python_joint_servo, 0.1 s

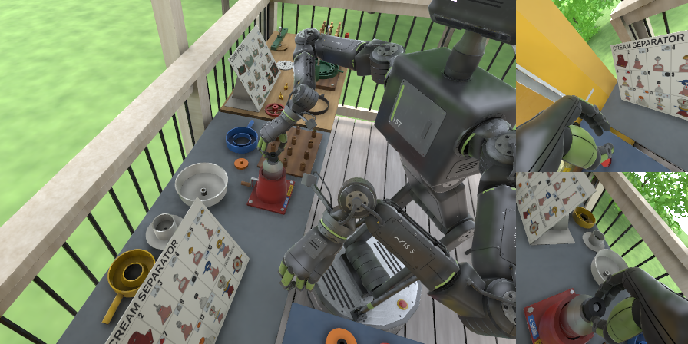R joints 70 69 -88 136 37 -73 77, 398 -236 215, 0 1 -100, 100 -4 0, 23, tips 14 29 123, 24 70 125, 6 65 124, -10 43 56, -22 42 51. L joints 64 47 -52 113 40 -99 66, 526 247 324, 5 2 -100, -94 -33 -5, 17, tips 15 -31 124, 24 -63 125, 6 -63 125, -10 -40 66, -21 -39 60. Torso joints 454. Base. Camera 697 518 964, -21 -66 -72, -95 31 -1
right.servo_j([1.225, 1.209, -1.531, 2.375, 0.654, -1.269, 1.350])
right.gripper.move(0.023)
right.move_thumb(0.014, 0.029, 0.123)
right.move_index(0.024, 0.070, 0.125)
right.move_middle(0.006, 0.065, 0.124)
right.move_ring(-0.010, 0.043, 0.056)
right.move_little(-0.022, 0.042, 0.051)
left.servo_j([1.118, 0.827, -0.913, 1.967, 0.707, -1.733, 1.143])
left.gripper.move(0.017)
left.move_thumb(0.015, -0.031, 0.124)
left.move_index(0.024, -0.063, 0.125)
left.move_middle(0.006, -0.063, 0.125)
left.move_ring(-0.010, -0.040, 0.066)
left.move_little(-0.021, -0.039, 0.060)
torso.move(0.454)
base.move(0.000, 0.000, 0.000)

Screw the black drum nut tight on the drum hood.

right.servo_j([1.201, 1.014, -1.494, 2.354, 0.646, -1.708, 1.806])
right.gripper.move(0.008)
right.move_thumb(0.017, 0.041, 0.120)
right.move_index(0.023, 0.063, 0.123)
right.move_middle(0.006, 0.059, 0.122)
right.move_ring(-0.010, 0.044, 0.055)
right.move_little(-0.021, 0.041, 0.051)
left.servo_j([1.119, 0.827, -0.913, 1.967, 0.708, -1.734, 1.143])
left.move_thumb(0.015, -0.031, 0.125)
left.move_index(0.023, -0.062, 0.125)
